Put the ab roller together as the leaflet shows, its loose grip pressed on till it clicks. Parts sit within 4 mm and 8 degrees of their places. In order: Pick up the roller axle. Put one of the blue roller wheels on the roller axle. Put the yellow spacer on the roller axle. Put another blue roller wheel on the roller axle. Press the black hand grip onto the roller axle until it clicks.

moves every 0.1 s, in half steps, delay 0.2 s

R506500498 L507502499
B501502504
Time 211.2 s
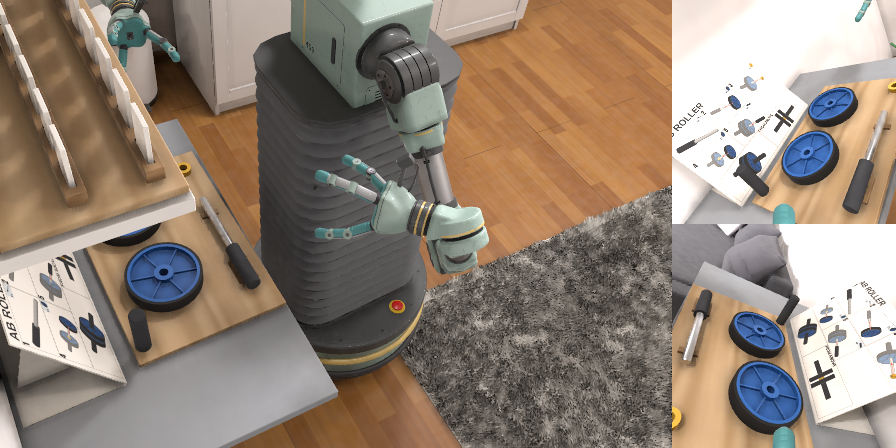C550 R413752566533508406406502467142t500418647i571541647m429541647e435725678 L518733465407506537538501593142t500582647i571459647m429459647e590790478

B503507515
R506500495 B505514530
B507521545
L506510488 B508527557
B510532567
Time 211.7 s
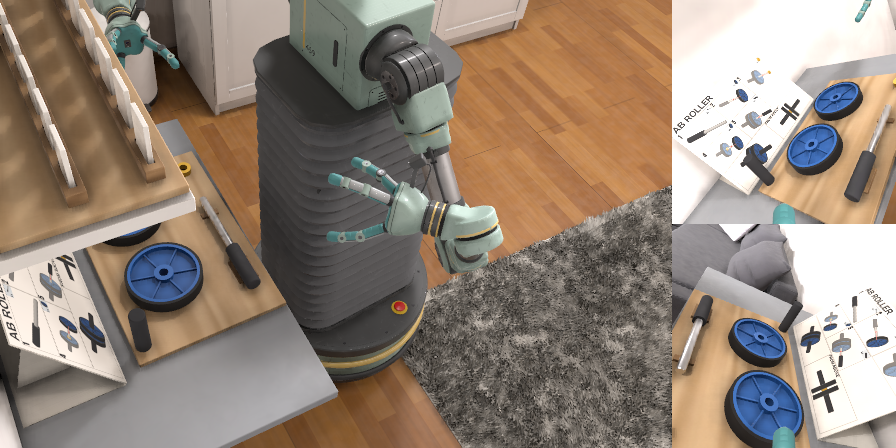C550 R414752556538507408408502462142t500418647i571541647m429541647e432725671 L525733461406507532532501595142t500582647i571459647m429459647e594790477

B511535574
B512536578
B511536577
B511534573
B509531566
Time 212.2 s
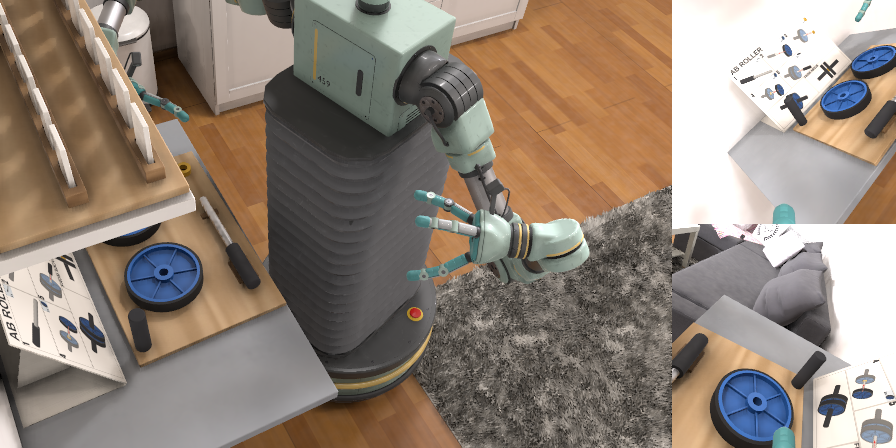C550 R429752508560508420420502440142t500418647i571541647m429541647e417725627 L559734442401507508508501600142t500582647i571459647m429459647e621790477

B508527557
B507521544
B505514529
B502506514
hold
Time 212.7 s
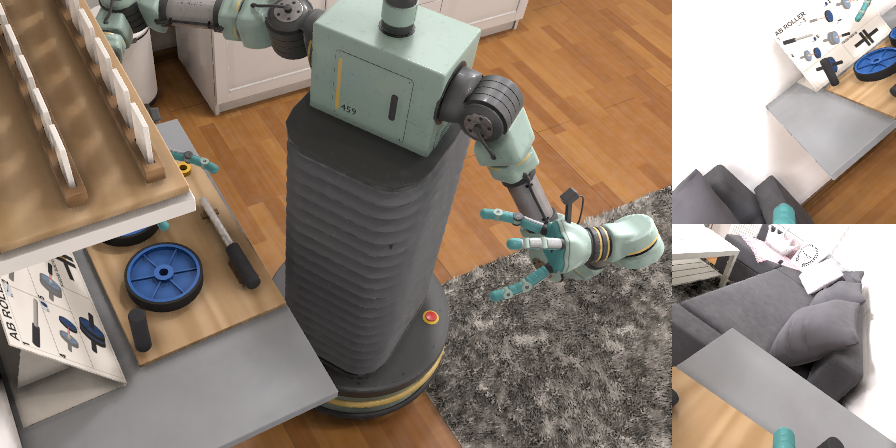C550 R449752473575508434434502425142t500418647i571541647m429541647e414725585 L590734435401506488488501599142t500582647i571459647m429459647e645790482

hold
hold
hold
hold
hold
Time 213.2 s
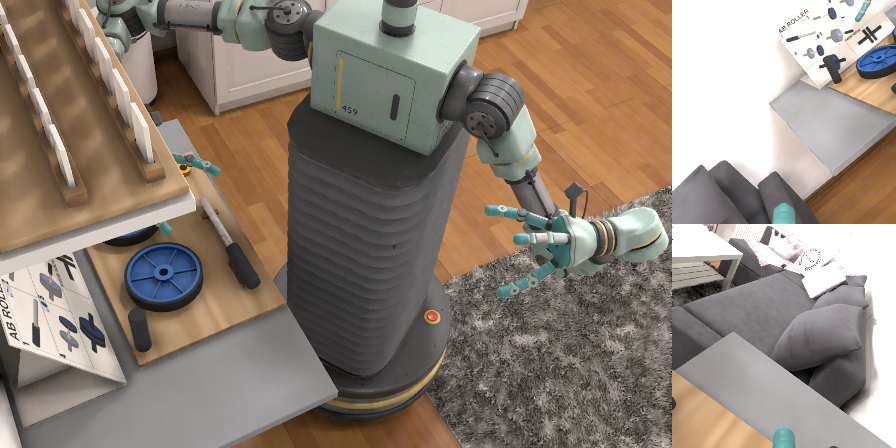C550 R449752473576507435435502424142t500418647i571541647m429541647e414725581 L591733437401507486487502599142t500582647i571459647m429459647e647790483

hold
hold
hold
hold
hold
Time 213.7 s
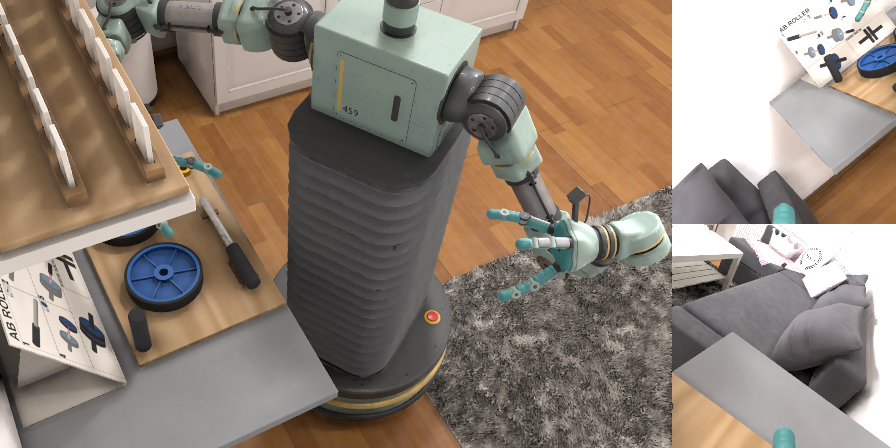C550 R450752472576508435435502424142t500418647i571541647m429541647e414725580 L592733436401507487487501599142t500582647i571459647m429459647e647790483

R507500499 L506504501500500500500
Rt500496498i504502498m496502498
Rt500487492i512507493m488507493
Rt500479486i519511487m481511487 L506504501
Rt500478483i520512484m480512484
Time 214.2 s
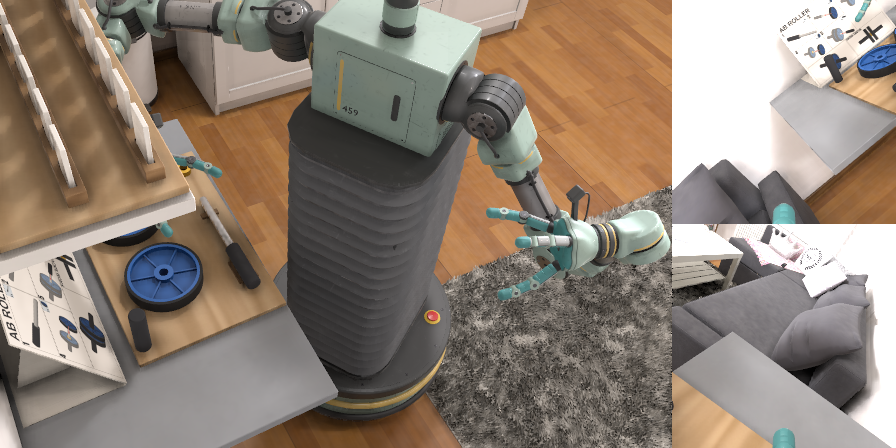C550 R450752472576508435435502424142t500416646i573542646m427542646e414725580 L592733436401507486486501599142t500582647i571459647m429459647e647790483

Ri515508488m485508488
hold
Ri503502497m497502497
hold
Rt500504503i497498502m503498502 Lt500497500i497502500m503502500
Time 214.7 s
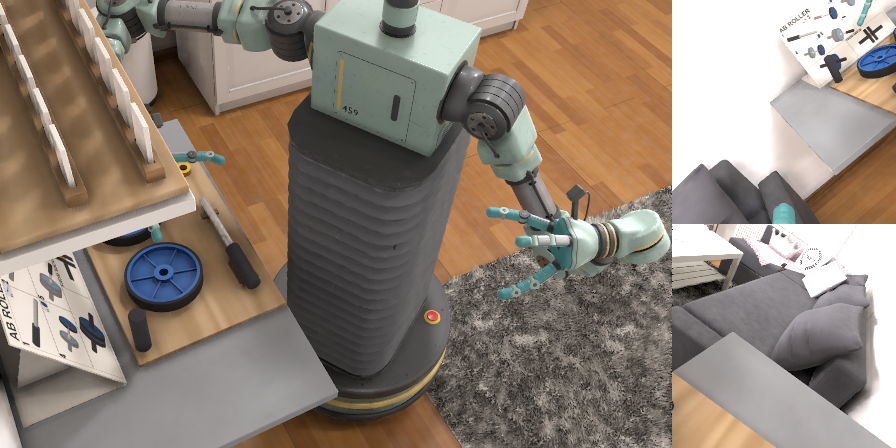C550 R450752472576508435435502424142t500391627i595555629m405555629e414725580 L592733436401507486486501599142t500582647i571459647m429459647e647790483

Rt500505504i495497503m505497503 L502508499506500501500t500488500i490506500m510506500
Rt500505505 L496512498510500500500t500488500i490506500m510506500
Rt500505504i495497503m505497503 L484518500518500501500t500490500i491505500m509505500
Rt500502501 L473522498527502502500t500494500i491505500m509505500
Rt500509505i488493508m512493508 L462528500537502501500t500495500i490506500m510505500
Rt500502501i497498502m503498502 L456532499543502499500t500495500i490505500m510505500
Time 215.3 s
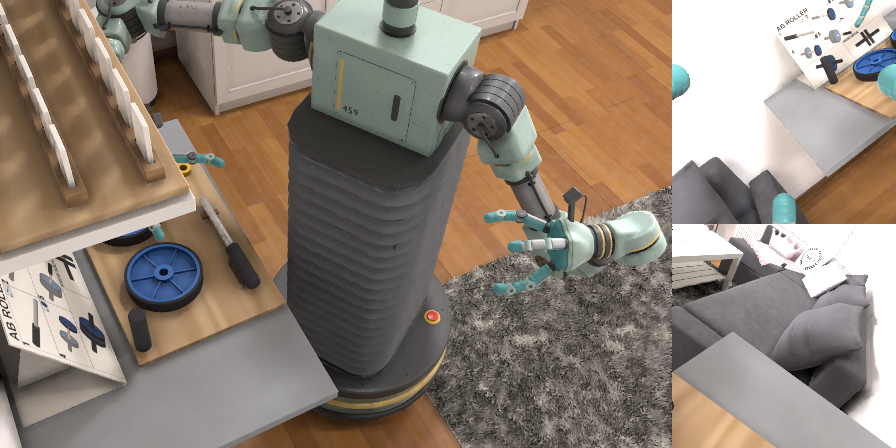C550 R450752472576508435435502424142t500398633i588551634m412551634e414725580 L590734436401507487486494599121t500568647i559466647m441466647e647790483

Rt500507504i489494506m511494506 L450532502546500497500t500494500i490505500m510506500
Rt500497499i504503497m496503497 L444532501545500495500t500493500i490506500m509506500
L438530503545502495500t500492500i490506500m510506500e453508451
L433530505545502492500t500492500i490506500m510506500e448506444
L431528507544502491500t500491500i496503500m504502500e446504438
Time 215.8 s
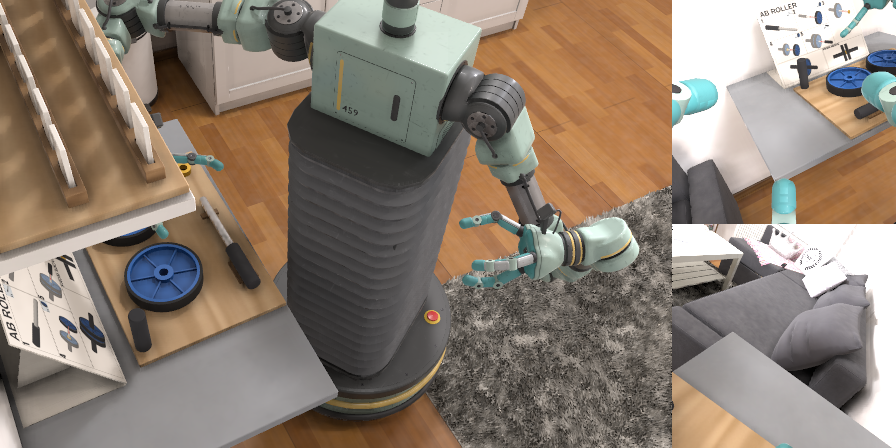C550 R450752472576508435435502424142t500402636i582547638m418547638e414725580 L577740436401513491487463592091t500559647i544474647m456474647e643793483

L428526509544500488500t500491500i496503500m504502500
L428526512544500488500t500491500
L427524515543500486500t500498499i495503499m505503499
L427524517542500485500t500489497i483509495m517510495
L425522519540500483500t500498499i498501499m503502499e430488422
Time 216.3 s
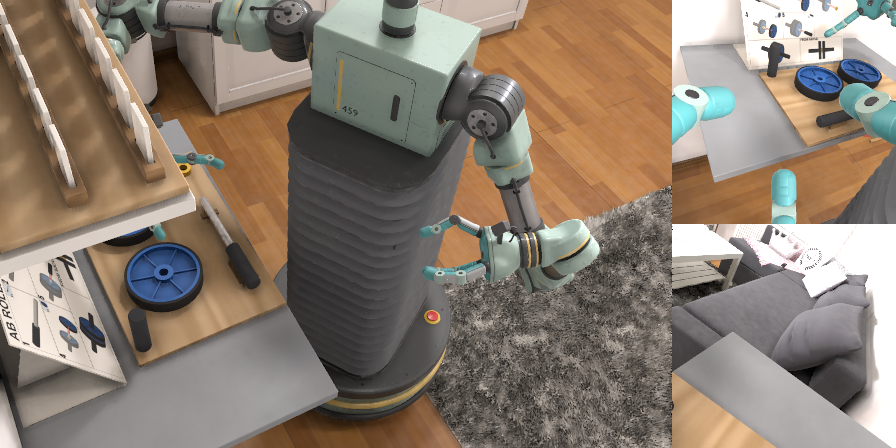C550 R450752472576508435435502424142t500400634i586550635m414550635e414725580 L560746438403523498483435574070t500545647i536479647m463479647e636794476

L426524523541500480500t500497501i504497501m496498501e422488422
L428522525539498479500e416484421
L427522527538498477500t500500501e415480422
L427522530537496476500e410478423
L428524535536496474500e403476427
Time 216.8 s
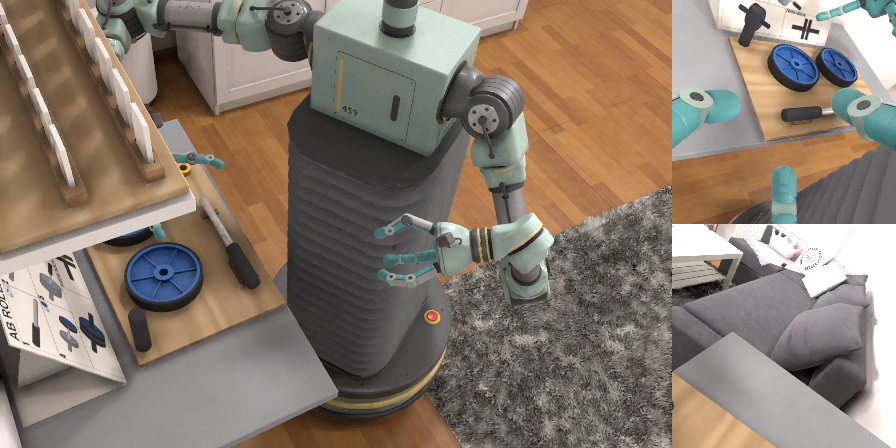C550 R450752472576508435435502424142t500400634i586550635m414550635e414725580 L544751443406535506474420553063t500541647i533480646m466481646e626793466

L429524536537494473500e398474430
L430524538534494473500e393472437
L432524539533492471500
L434526542529492469500e398464443
L435526544529490469500e407454441
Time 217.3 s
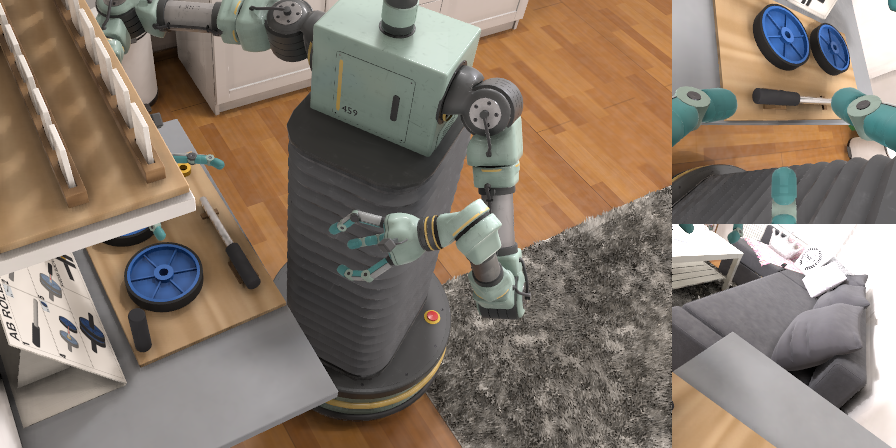C550 R450752472576508435435502424142t500400634i586550635m414550635e414725580 L524757451416552516453416526066t500541647i535479647m465480647e612789454

L437530546528488468500e412450445
L438532547527486466500e410448449
L439536546525484464500e405446455
L441538547523484464500e402446461
L443542548521482465500e401450469
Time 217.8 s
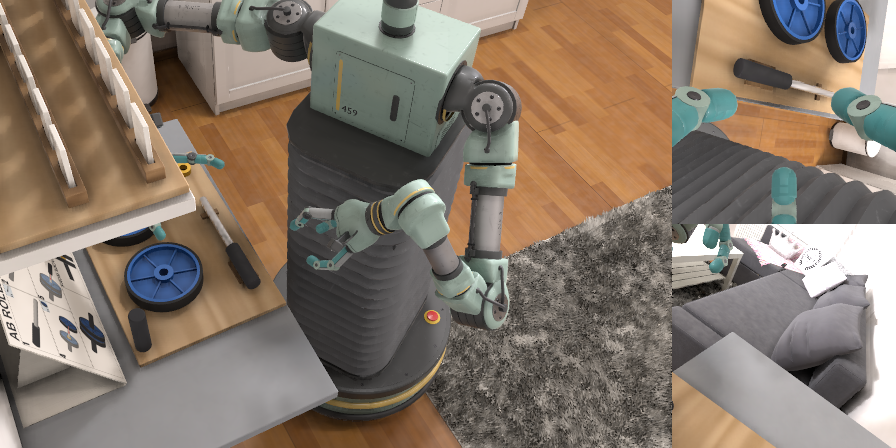C550 R450752472576508435435502424142t500400634i586550635m414550635e414725580 L509764462430568522431428504066t500541647i535479647m465480647e598781443

L448544547518480465500e399450476
L451546544515478465500e399450483
L454548542513476464500e400452490
L457552539509474467500e403456498
L459556535508472468500e407458502
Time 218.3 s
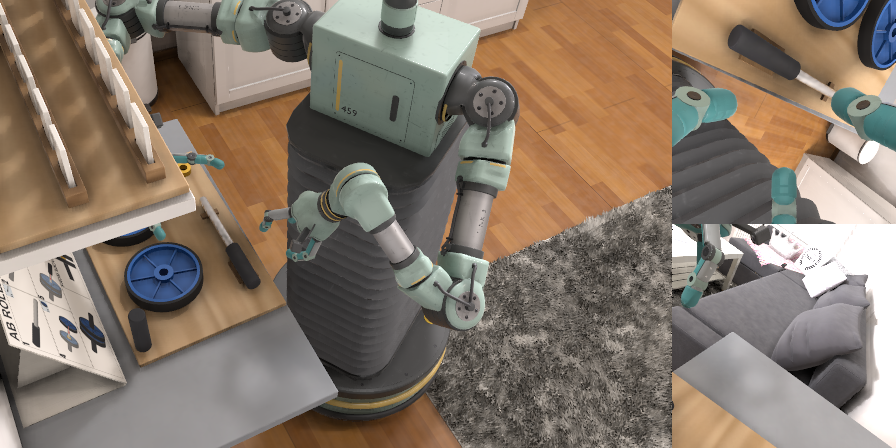C550 R450752472576508435435502424142t500400634i586550635m414550635e414725580 L498773471446581524416448485066t500541647i535479647m465480647e583771436

L462558530505470471500e411460507
L465560523503468472500e413460510
L471558518500468474500e417466515
L476552514500470477500e423470518
L483540511499476483500e434478520
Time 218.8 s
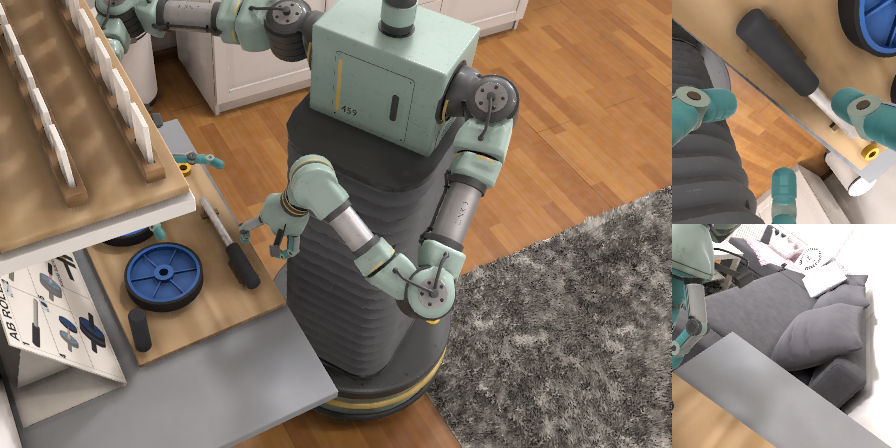C550 R450752472576508435435502424142t500400634i586550635m414550635e414725580 L487787478465592518412474461066t500541647i535479647m465480647e569762434

L489526506498484488500e447484520
L497514505e458490518
L500506503
L502502503500500500500
hold
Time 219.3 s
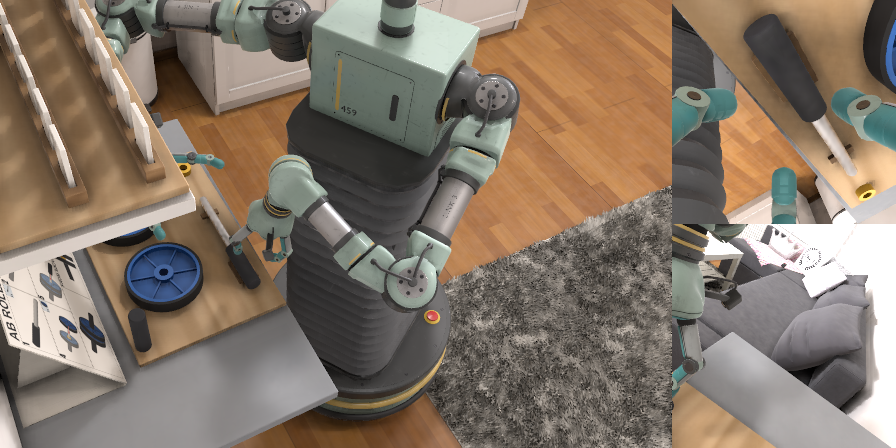C550 R450752472576508435435502424142t500400634i586550635m414550635e414725580 L484794479473596513416483449066t500541647i535479647m465480647e561758435

L504500502
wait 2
R507500502498500504500
R507500502495498507500
R508500504490498510500
R507500505488496514500
R508502507484496518500
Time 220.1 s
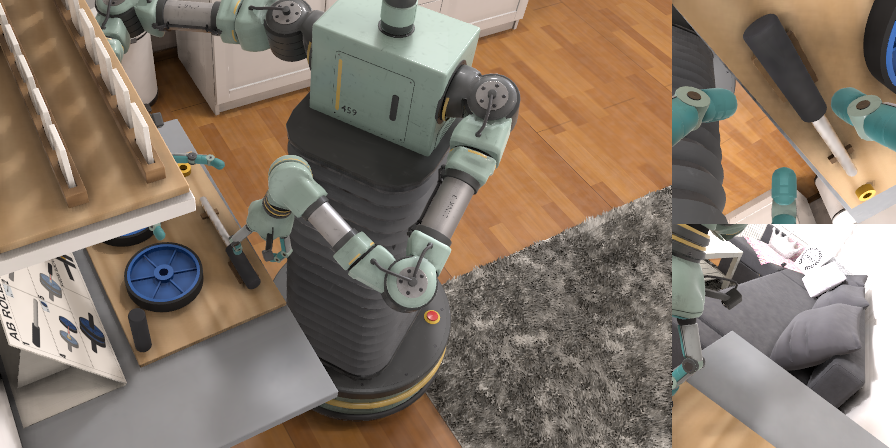C550 R450752472576508435435500424142t500400634i586550635m414550635e414725580 L484794479473596513416483449066t500541647i535479647m465480647e561758435

R506502508482494522500
R507502509479494525500
R506502511475492530500
R507504512472492532500
R508506514469490535500
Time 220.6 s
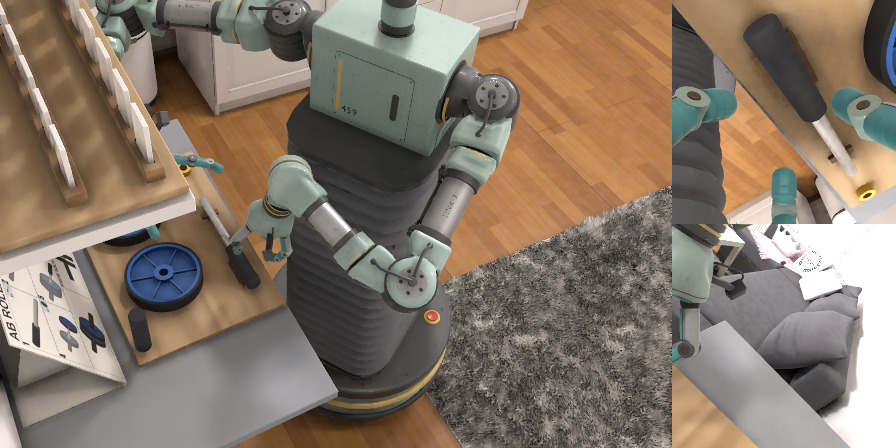C550 R450752474577511437439482423142t500400634i586550635m414550635e414725581 L484794479473596513416483449066t500541647i535479647m465480647e561758435

R507506515466488537500
R507506515462486543500
R505506516459484545500
R505508519457484549500e495502481
R503508520456482551500
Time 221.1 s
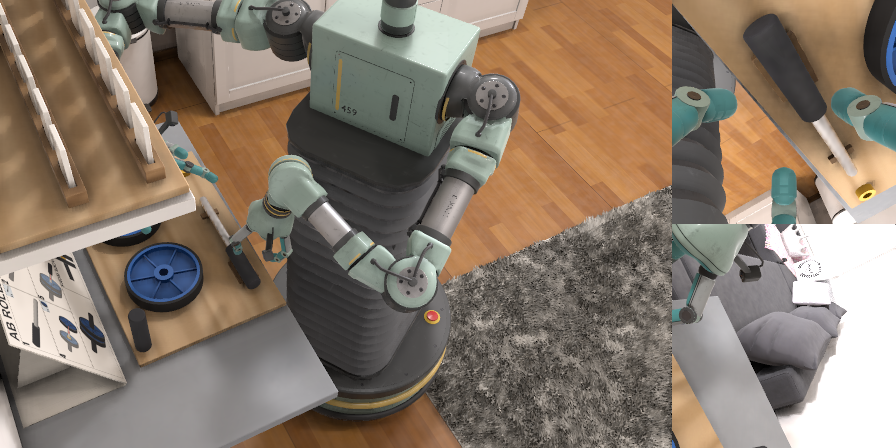C550 R450753477578516439455448428142t500400634i586550635m414550635e415724583 L484794479473596513416483449066t500541647i535479647m465480647e561758435

R503508520453480553500
R503510520451476554500
R501512520450474556500
R499512521448474557500
R497512522445472559500
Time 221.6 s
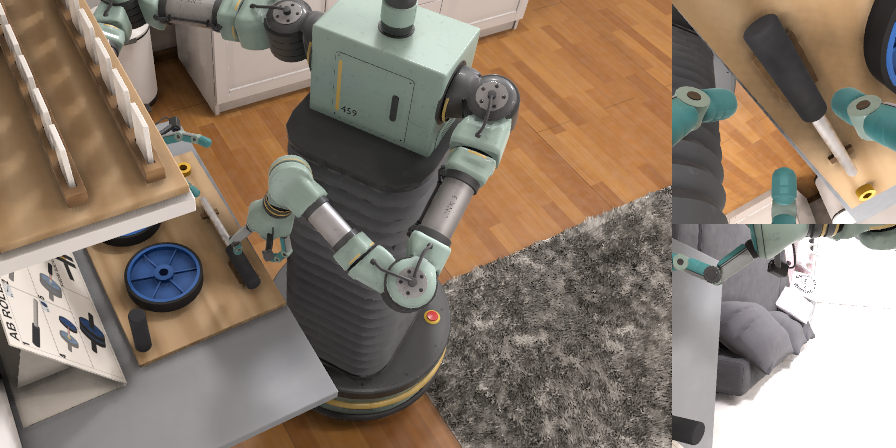C550 R450755481578526443492414450142t500400634i586550635m414550635e415723586 L484794479473596513416483449066t500541647i535479647m465480647e561758435

R497514525445468562500
R494514525445466562500
R493514523445464562500
R490514523443460563500
R489516524444458565500
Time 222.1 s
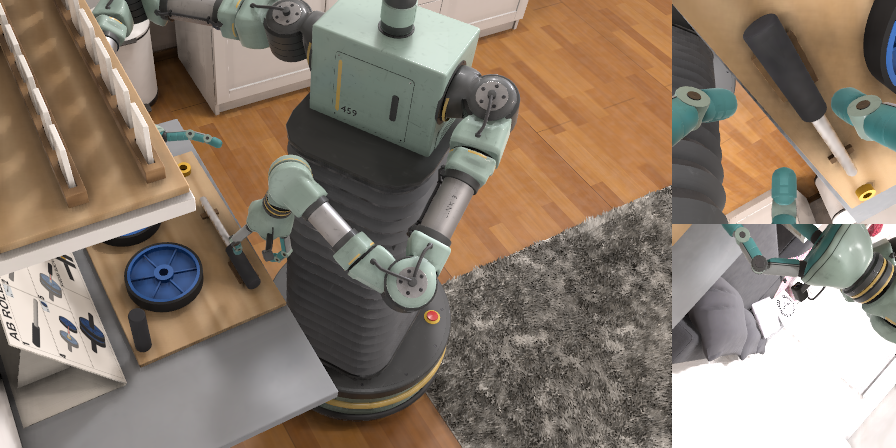C550 R448759487576538447541409493142t500400634i586550635m414550635e416722589 L484794479473596513416483449066t500541647i535479647m465480647e561758435

R487516526444456565500
R487516526446454564500
R484514525446450564500
R482516525449448564500
R479514525449448564500
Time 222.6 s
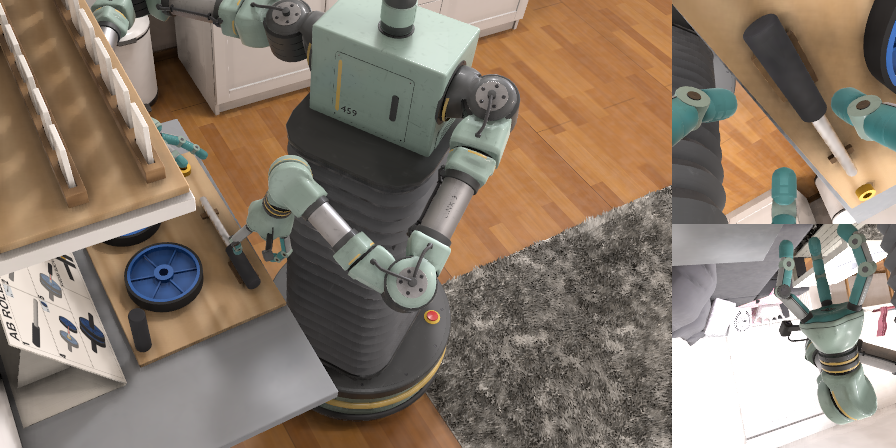C550 R444762492570552451571447546142t500400634i586550635m414550635e417720593 L484794479473596513416483449066t500541647i535479647m465480647e561758435

R479514525450446563500
R479514525453444563500
R476512524457442562500
R473510524459442561500
R473510524462442558500
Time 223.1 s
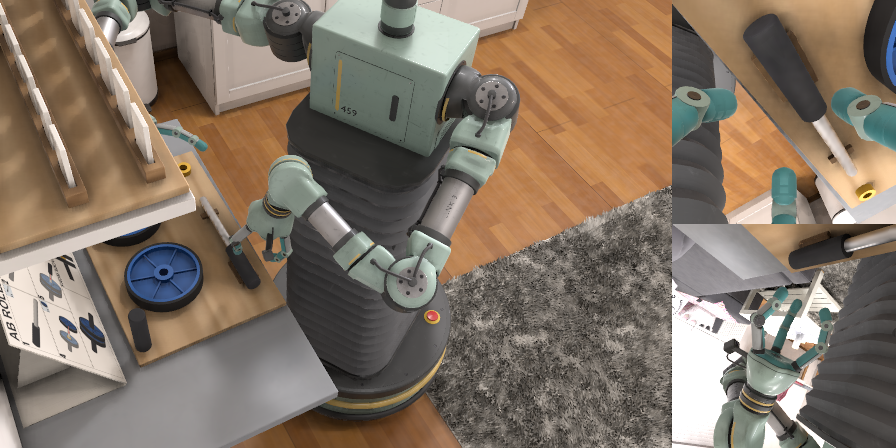C550 R438766498561565455555506583142t500400634i586550635m414550635e419718596 L484794479473596513416483449066t500541647i535479647m465480647e561758435

R473510524464442557500
R472508522465440556500
R472506522470440555500
R471504521473442552500
R472504520476442550500
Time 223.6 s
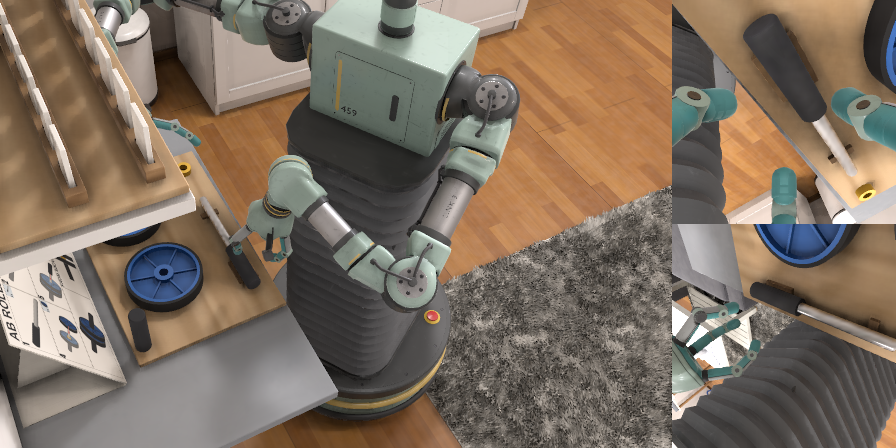C550 R430769503548577458501547588142t500400634i586550635m414550635e420717600 L484794479473596513416483449066t500541647i535479647m465480647e561758435

R471502521477444549500
R472502520482444548500
R473500521485446545500
R475500517485448542500
R475498517487452538500
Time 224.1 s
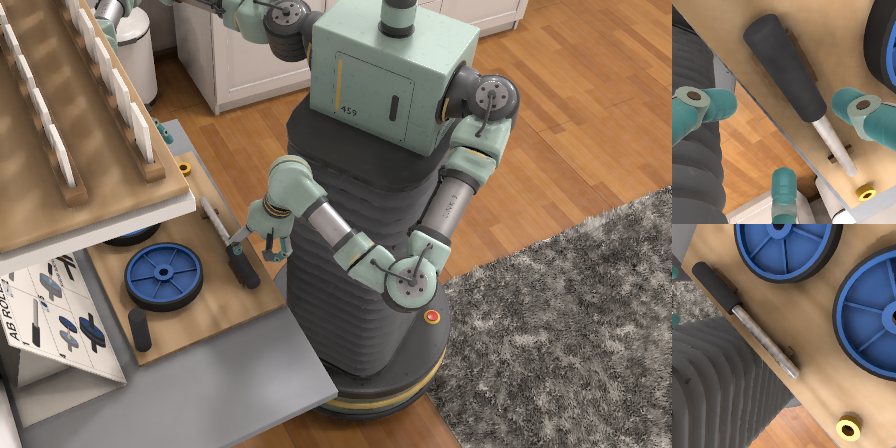C550 R423770508535585461450553569142t500400634i586550635m414550635e422715603 L484794479473596513416483449066t500541647i535479647m465480647e561758435

R475498517489454537500
R478498517492456535500
R480498516495458532500
R483496514495462529500
R483496511497466528500
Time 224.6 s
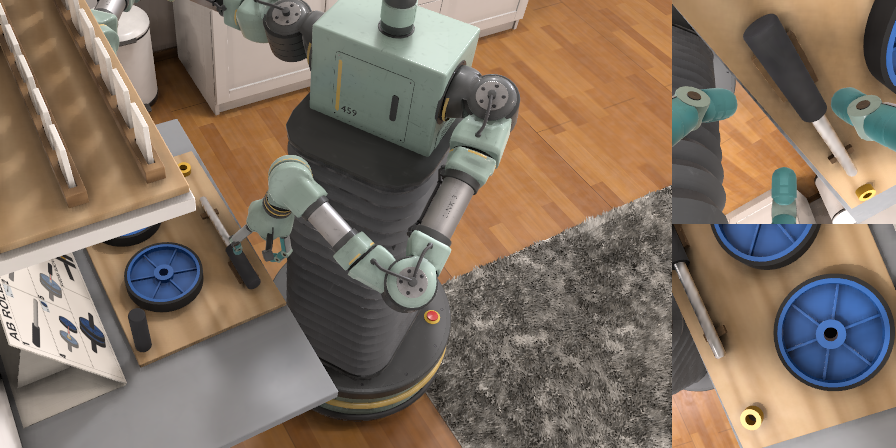C550 R415770512521590463412535534142t500400634i586550635m414550635e423714605 L484794479473596513416483449066t500541647i535479647m465480647e561758435

R486496511497468525500
R487496510499472521500e486518476 Le470498517
R490496510499476518500
R491494507500480516500
R495496507500482513500
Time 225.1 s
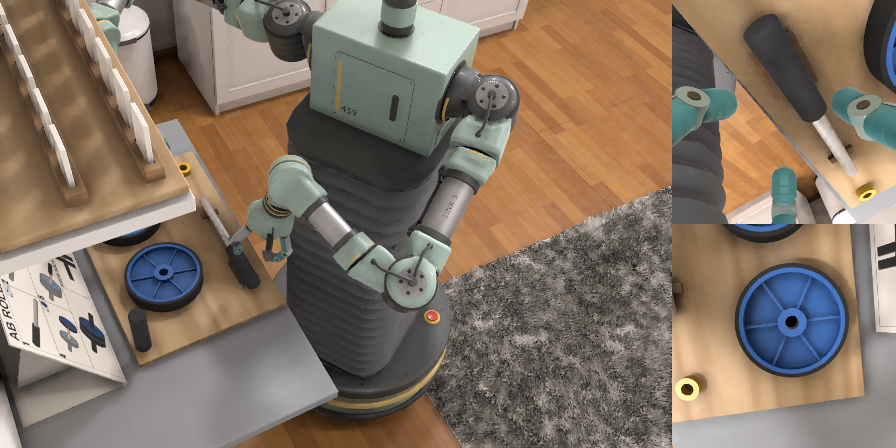C550 R411769515513593465402517509142t500400634i586550635m414550635e424713607 L484794479473596513416483449066t500541647i535479647m465480647e561758435

R497496505500486510500
R500498503499490508500
R501498502499494506500
hold
hold
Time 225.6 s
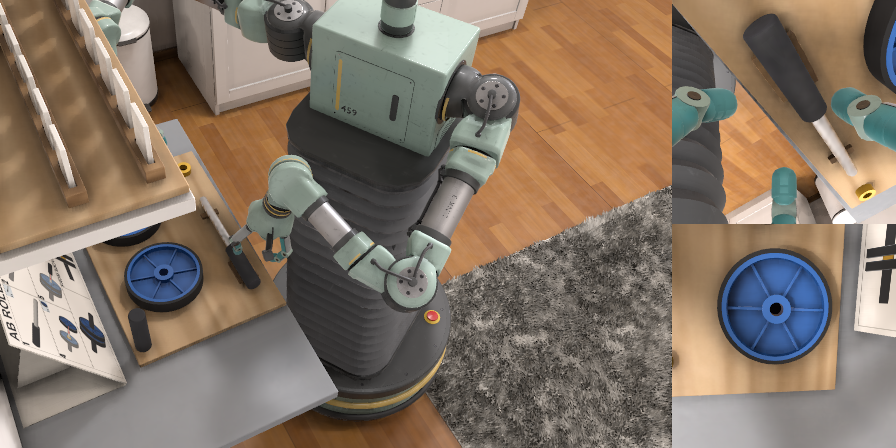C550 R407769517507594467400506494142t500400634i586550635m414550635e425714608 L484794479473596513416483449066t500541647i535479647m465480647e561758436

hold
hold
R507498499
R510498500
hold
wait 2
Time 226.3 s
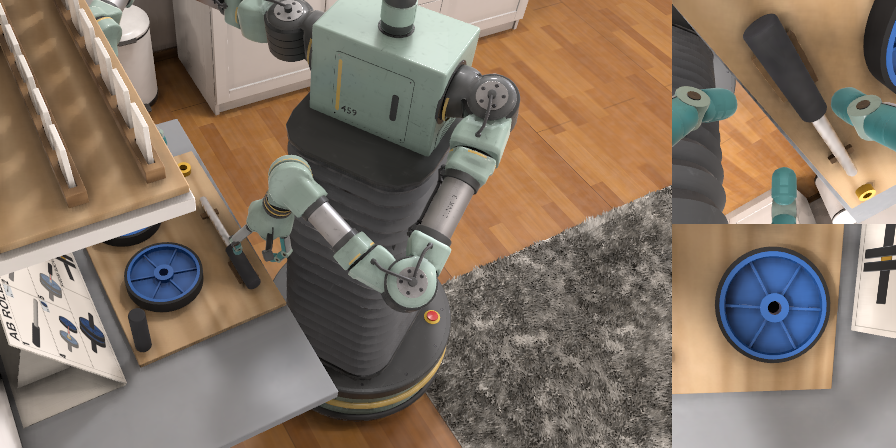C550 R408769517506594467400504493142t500400634i586550635m414550635e425714608 L484794479473596513416483449066t500541647i535479647m465480647e561758435

R507512497503500500500 L500510503499500496500t500495500i497502500m504502500e460486514
R508528494506500501500 L493518503496500488500i496503500e447476517
R508556488511500501500 L484534505494500477500t500495500i496503500m504502500e422462527
R508578484515500503500 L477548506492500468500t500497499i497502499m504502499e403454539
R508598481518500503500 L477558506491500463500t500489497i487507496m513508496e395454548
R509606480521500504500 L481562505490500465500t500496499i496502499m504503499
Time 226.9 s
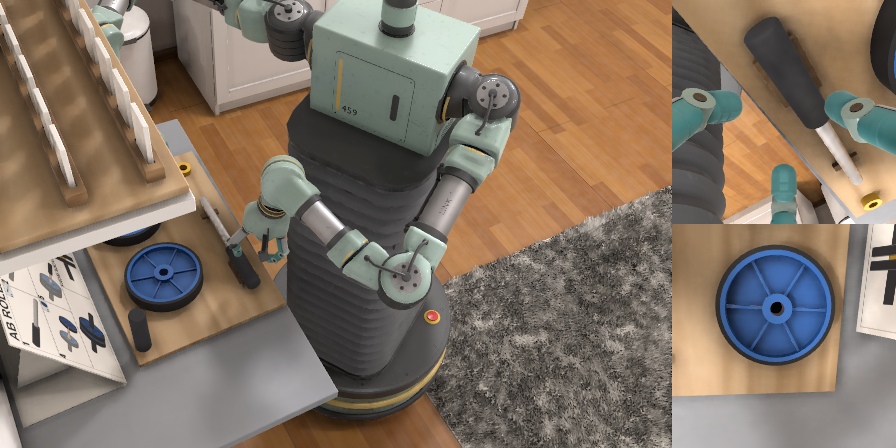C550 R408773516506595469400504493142t500400634i586550635m414550635e423715606 L483797480480597511415488449057t500536647i532482647m468482647e557755436

R509608480521500504500 L493558503492500471500t500491498i489506497m510506497
R509606480522500505500 L500550503493500478500t500505502i505497502m495497502
R510598484525500506500 L504536502
R510590487525500506500e474546400 L505524503
R508572494522498505500 L504514502500500500500
